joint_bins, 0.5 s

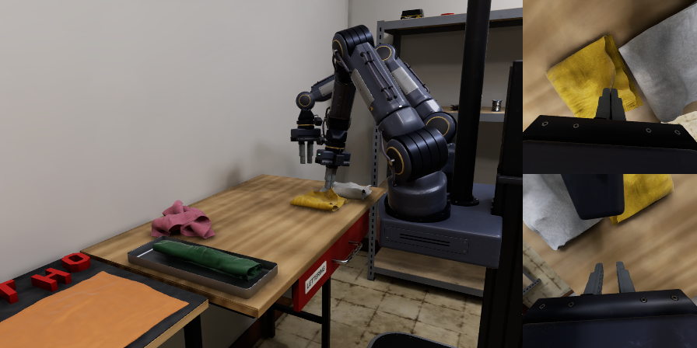R joints 4 41 16 84 -24 64 -130, 518 -155 914, -7 14 -99, 48 87 8, 21. L joints -43 51 0 100 -32 48 31, 385 -57 856, 9 12 -99, -59 -79 -15, 1. Torso joints 488. Base. Camera -107 1166 1219, 52 -82 -24, -85 -53 -3

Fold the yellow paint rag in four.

128 128 128 128 128 128 128 50 105 147 118 115 130 137 166 1 128 128 128 128
